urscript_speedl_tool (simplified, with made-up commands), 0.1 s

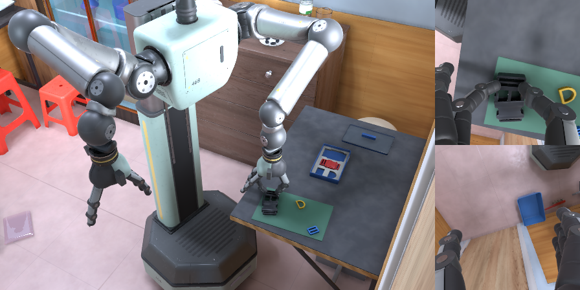R -274 836 744, 0 100 0, 71 0 71, 126, tips 0 -75 145, 23 74 147, 0 74 147, -23 74 147. L 130 1138 1049, 0 100 0, 97 0 -25, 24, tips 0 25 146, 23 -79 145, 0 -17 148, -23 -87 141. Base. Camera 1972, -3 66 75, 100 4 0

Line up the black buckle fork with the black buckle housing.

right: speedl(in_tool([0.000, 0.000, 0.000, 0.00, 0.00, 0.00]), a=5)
right: rq_move(0)
right: set_thumb([0.000, 0.000, 0.000])
right: set_index([0.000, 0.000, 0.000])
right: set_middle([0.000, 0.000, 0.000])
right: set_ring([0.000, 0.000, 0.000])
left: speedl(in_tool([0.000, 0.000, 0.000, 0.00, 0.00, 0.00]), a=5)
left: rq_move(236)
left: set_thumb([0.000, 0.050, 0.015])
left: set_index([0.000, -0.074, -0.040])
left: set_middle([0.000, -0.090, 0.030])
left: set_ring([0.000, -0.036, -0.025])
set_base([0.000, 0.000, 0.00])
